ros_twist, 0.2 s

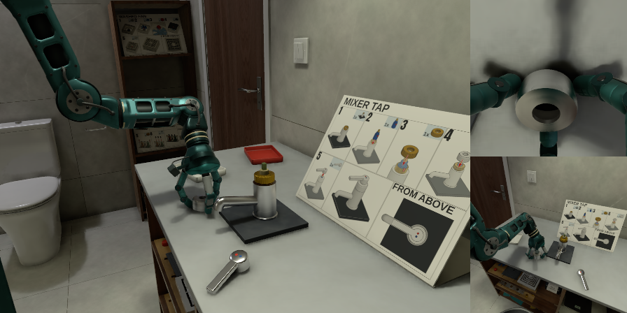R 378 -160 834, 0 0 -100, 36 93 0, 53, tips 0 -38 151, 30 18 151, -28 16 150. Camera -126 -830 1229, 65 70 -31, 72 -69 -4

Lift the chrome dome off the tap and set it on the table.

twist: {linear: {x: 0.001, y: 0.000, z: 0.021}, angular: {x: 0.00, y: 0.00, z: 0.00}}
gripper: {position: 0.065}
thumb: {thumb_x: 0.000, thumb_y: 0.000, thumb_z: 0.000}
index: {index_x: 0.000, index_y: 0.000, index_z: 0.000}
middle: {middle_x: 0.001, middle_y: 0.004, middle_z: 0.006}
